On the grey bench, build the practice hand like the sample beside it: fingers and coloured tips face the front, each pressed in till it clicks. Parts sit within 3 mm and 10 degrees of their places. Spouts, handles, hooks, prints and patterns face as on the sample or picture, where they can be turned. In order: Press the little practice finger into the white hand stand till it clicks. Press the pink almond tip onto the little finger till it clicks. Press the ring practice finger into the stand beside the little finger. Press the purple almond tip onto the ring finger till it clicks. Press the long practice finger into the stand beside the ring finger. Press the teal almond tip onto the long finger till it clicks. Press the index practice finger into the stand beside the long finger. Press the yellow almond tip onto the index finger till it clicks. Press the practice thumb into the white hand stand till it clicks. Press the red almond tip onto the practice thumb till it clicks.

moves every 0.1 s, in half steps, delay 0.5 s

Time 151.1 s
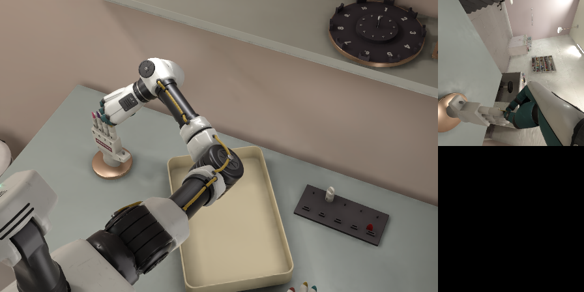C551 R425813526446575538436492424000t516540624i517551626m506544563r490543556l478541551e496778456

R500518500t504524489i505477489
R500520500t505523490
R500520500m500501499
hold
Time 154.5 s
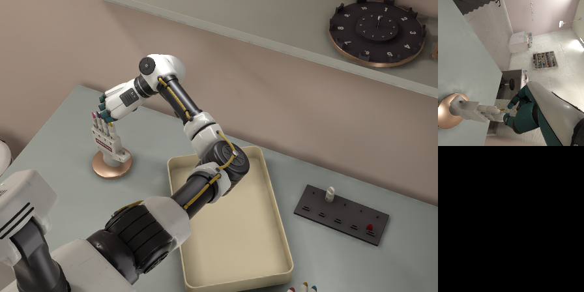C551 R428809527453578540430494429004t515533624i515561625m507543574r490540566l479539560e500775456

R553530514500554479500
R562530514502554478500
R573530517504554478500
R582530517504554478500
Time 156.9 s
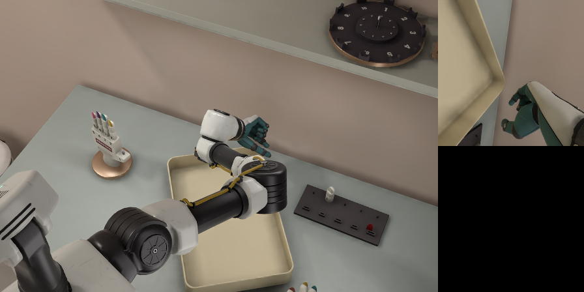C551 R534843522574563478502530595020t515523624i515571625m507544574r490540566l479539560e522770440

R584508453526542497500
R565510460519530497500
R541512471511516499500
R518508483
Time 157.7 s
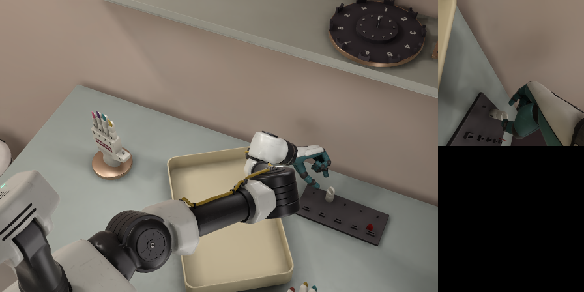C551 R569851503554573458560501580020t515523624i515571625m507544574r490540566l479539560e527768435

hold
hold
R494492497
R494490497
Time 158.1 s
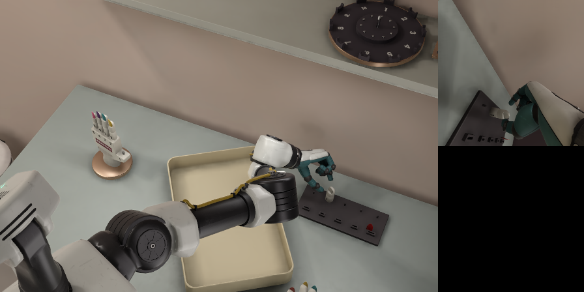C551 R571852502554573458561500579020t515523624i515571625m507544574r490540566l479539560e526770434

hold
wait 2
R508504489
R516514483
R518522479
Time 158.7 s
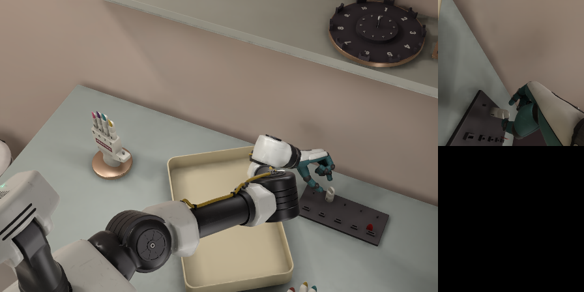C551 R570852502554573458561500579020t515523624i515571625m507544574r490540566l479539560e527770434

R514520483t500505500i499495500
R508512489
Rt500505500i500495500
Rt500504500i500494500
Rt500503500i500495500
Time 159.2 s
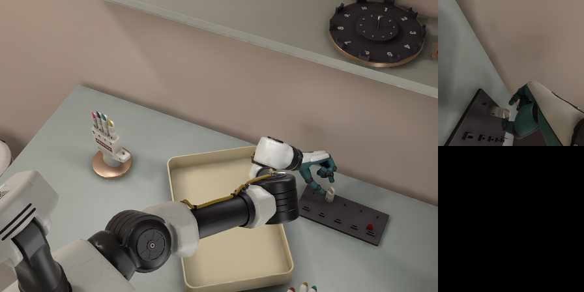C551 R572854501554573458561500579020t515523624i515571625m507544574r490540566l479539560e527771433

Rt500504500i501494500
Rt501500500i500498499
Rt501504499i501494498m500500499r500500499l500500499
Rt501509498i502490497m500500497r500500497l500500497
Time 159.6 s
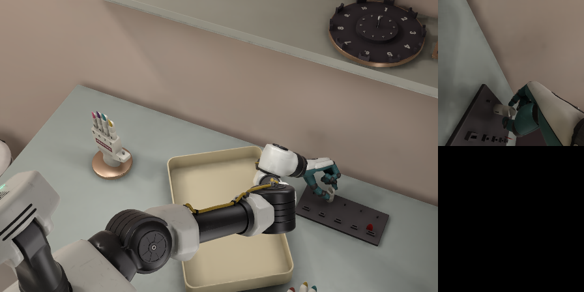C551 R575858499554573458561500579013t515527624i515566625m507543574r490540566l479539560e526776431

Rt501512497i502489497
R492484502499500498500m500500497r500500497l501500497
R485468506498500496500t500512497i501489497m500500497r500500497
R465452512495496491500m500500497r500500497l500500498
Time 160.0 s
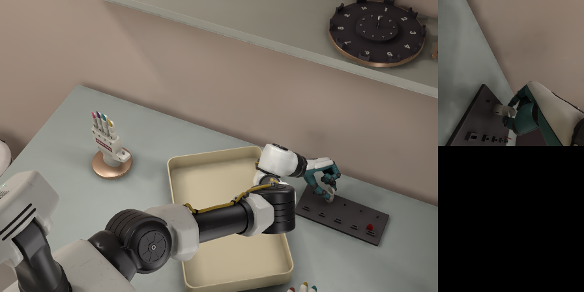C551 R575857499554573458561500579009t515529625i515563626m507543574r490540566l479539560e526776431

R439442517490494485500t501511497m500500497r500500497l500500498
R413440520485492481500
R396446522484490479500m500500497r500501497l500501498
R390454519483488477500
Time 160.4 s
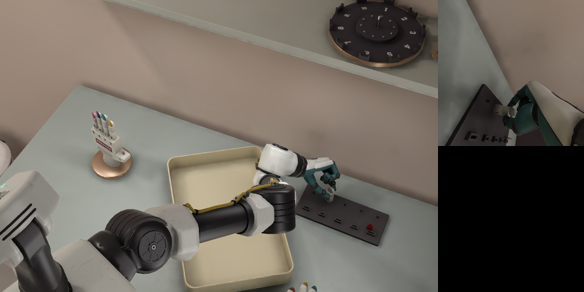C551 R574857499554573458561500579007t515530624i516561625m507544571r490540563l479540556e526776431

R386462516483488477500m500500497l500501498
R382468513486488478500t503512497m500500497r499501499
R380474513486490478500
R379478511489490479500m500501498r499501499l500501499
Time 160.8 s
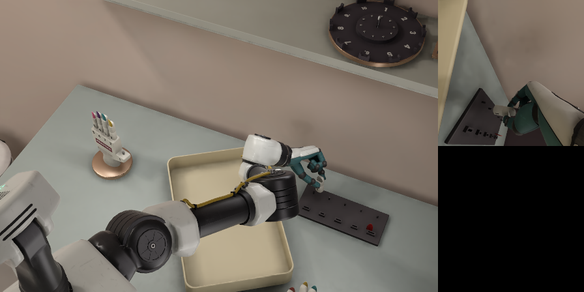C551 R564847502562565456558500581007t514530624i515560625m507544568r491540559l479540554e526770435

R378482509490490481500
R378484506491488484500
R378488505492490486500r500502499
R381490503494490489500
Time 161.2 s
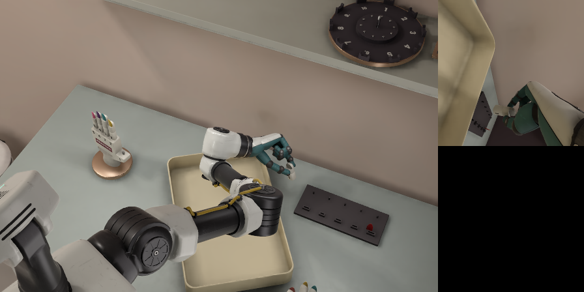C551 R543839506574550456551500586007t515530624i515560625m507544564r490541557l479541552e517785434

R380492501496490493500
R383496497498492496500
R381500494500492500500
R382502491501492506500
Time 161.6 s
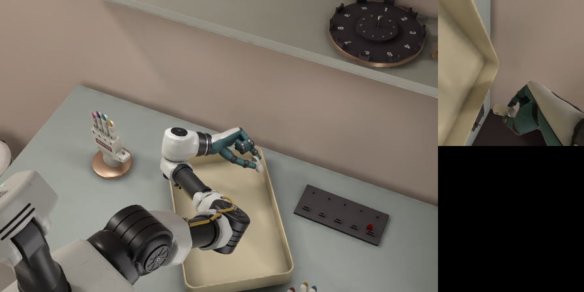C551 R519835509583538459545500590007t515530624i515560625m507545562r490541556l478542551e498801434

R382506488504494512500
R385510485506494515500
R386516482507496521500
R388522478509496525500
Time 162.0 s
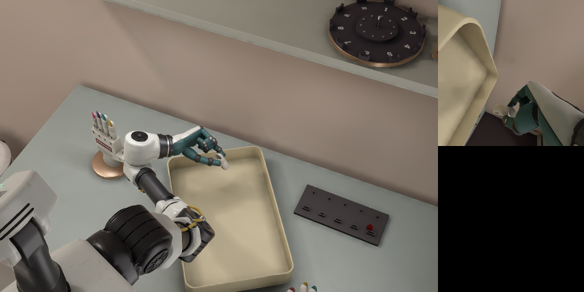C551 R495833510587532463539500592007t515530624i515560625m507545562r490543555l478542551e478809434

R394526476509496529500
R398536471510496531500
R403544468510498535500
R417556468511500533500
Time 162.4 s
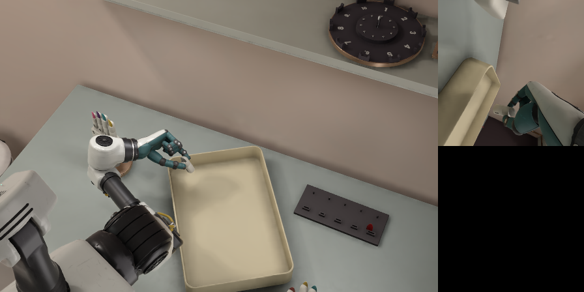C551 R471835508587538468534500594007t515530624i515560625m507545562r490543555l478542551e460812432

R436562471509500529500
R460562476507500521500
R482552483505500513500
R493534490t501506498i501495498
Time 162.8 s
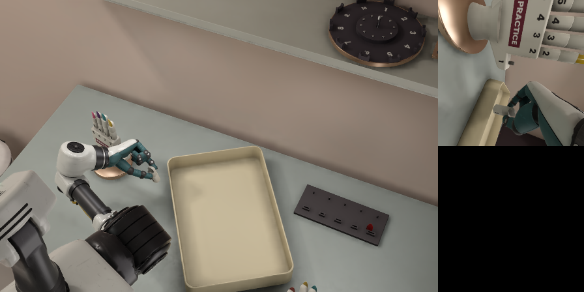C551 R449842504579556474531501595007t515530624i515560625m507545562r490543555l478542551e447813427

Rt500499500i500499500
R499500498t500498500i500502500
Rt500496500i499504500
Rt501496500i500506500m500500502r500499502l500499501
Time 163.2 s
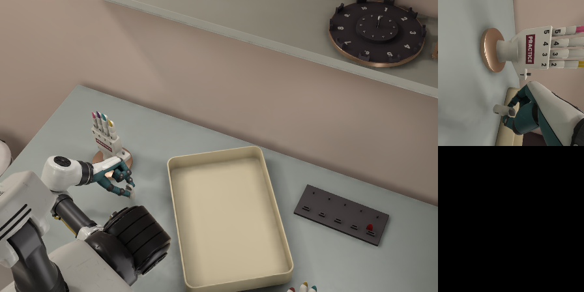C551 R435855499566572478531501595007t515530624i515560625m507545562r490543555l478542551e442815421

R501496497t500498500m500499507r500496503l501497503
Rm500499505r500499505l500499504
Rm499500506r500499504l500499503
Rm499500502r500501505l501499505
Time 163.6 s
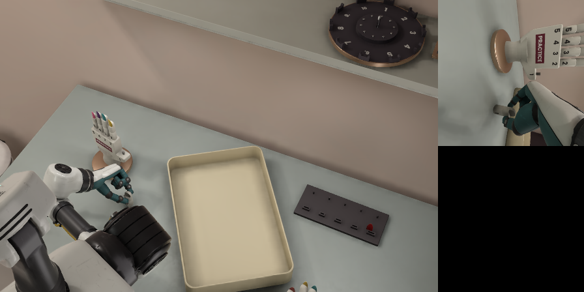C551 R434860498564574479531501595010t515528625i515562626m507545562r490543555l478542551e441815420

Rm500500502l501499504
R501496497501500506500t500496500i500504500m500500502r500501503l501500504
R501494497505502513500r500500502l500500502
R504494495509504525500m500500502
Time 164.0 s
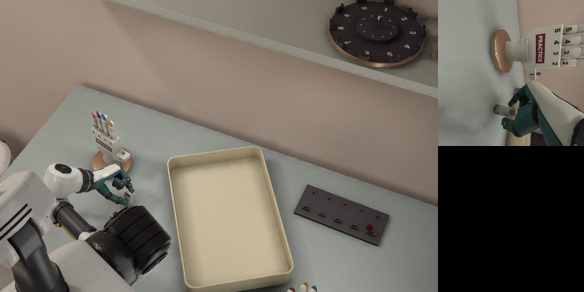C551 R434860498564574479531501595016t515525624i515568626m507544568r490540559l478540554e441815420

R506492494515506537500m500500502r500499501
R508492493518508545500m500500502
R508492493520508550500
R509494495521508552500m500500501
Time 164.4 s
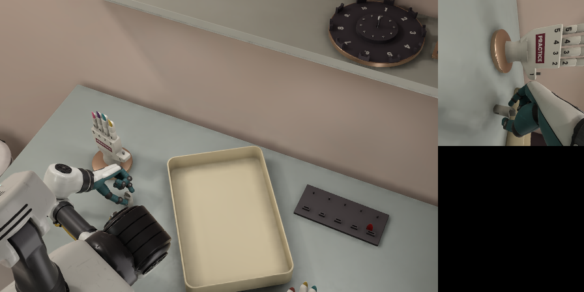C551 R434860498563574479531501595017t515525624i515569626m506544571r490541564l479539559e442815419

R510494493521508552500
R510496493521508552500
R508496493523508551500
R509498495523506551500
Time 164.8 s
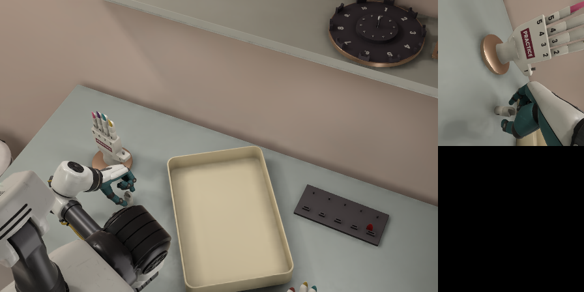C551 R434860497544589484534500594021t515522624i515572626m506544573r490541566l478539560e451818416

R509498495523506551500
R510500493525508550500
R508500493525508550500
R506502494524508548500
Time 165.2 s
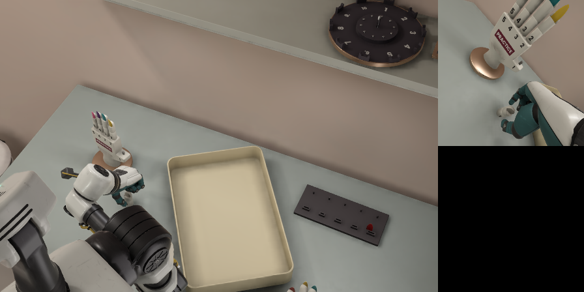C551 R435860497508600497539500592021t515522624i515572626m506544574r490540566l478539560e468821410

R504500495524506544500
R503502494520506537500
R502502495515504528500
R499500498509502518500
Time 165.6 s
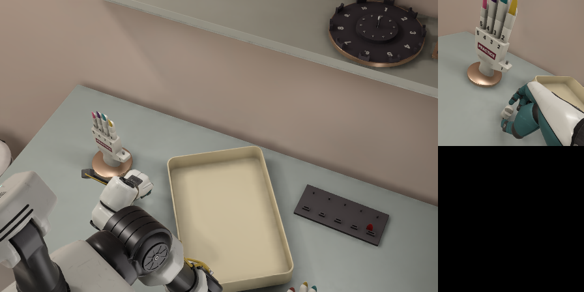C551 R435860497474596513544500590021t515522624i515572626m506544574r490540566l478539560e487818404

hold
hold
R497498499500500500500
hold
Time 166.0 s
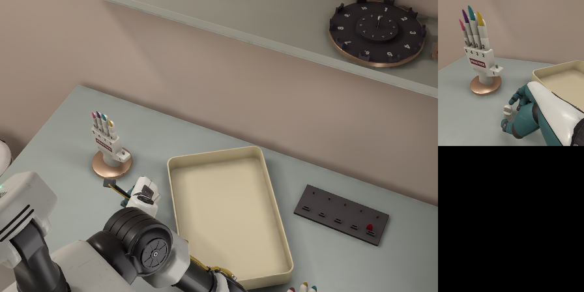C551 R436860496448580529548500588021t515522624i515572626m506544574r490540566l478539560e499814398

hold
R498498501
R497496504t500505500i500494500
hold
R496498502t500505500i500494500
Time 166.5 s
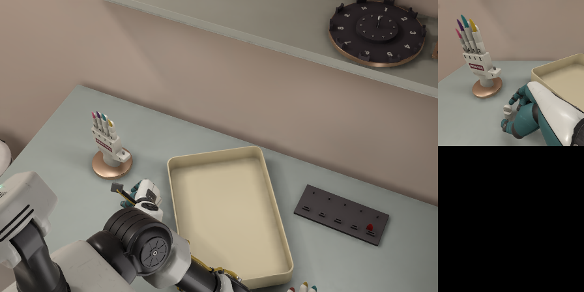C551 R436860496442574533549500587021t515522624i515572626m506544574r490540566l478539560e501813397

Rt500504500i500494500
Rt500504500i500494500
R497498499t500504500i500493500
Rt500504500i501493500
Rt500502499i501496498
Rt500507498i501493497m500500498r500500499l501501499
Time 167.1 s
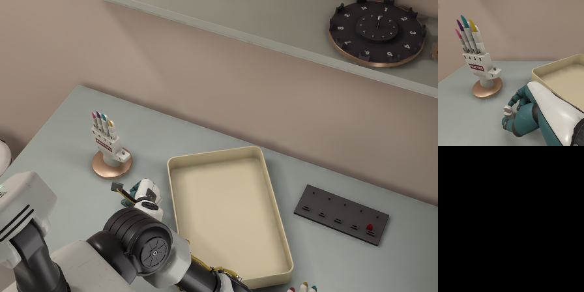C551 R436860497442574533549500587014t515526624i516567626m506544574r490540566l478539560e501813397

Rt501512497i502489496m500500497r500500497l501500497
Rt501513496m500500497l501500497
Ri501489496m500500497r500500497
R498500501i501488496m500500497r500500497l501500497
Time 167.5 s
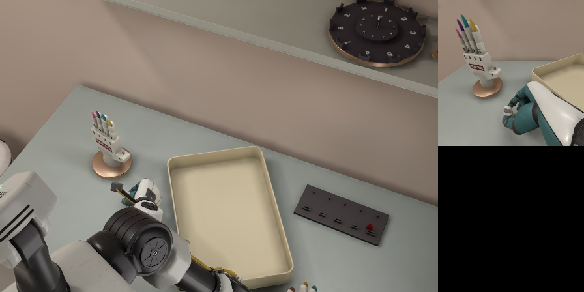C551 R436860497442574533549500587008t515529625i516561627m506544574r490540566l478539560e501814397

R498502501t501511497m500500497
Rm500500497r500500497l500500498
Rm500500497l500500498
Rm500500497r500501497l500501498
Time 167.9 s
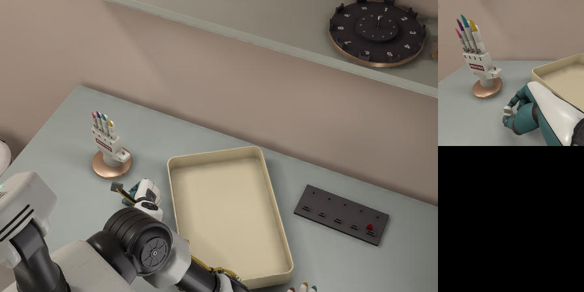C551 R436860497442574533549500587007t515530624i517560626m506544571r490540563l479539557e501814397

hold
R498492501m500500497l500501499
R498476501m500501498r499501499l500501499
R496452505
R493428508500502500500
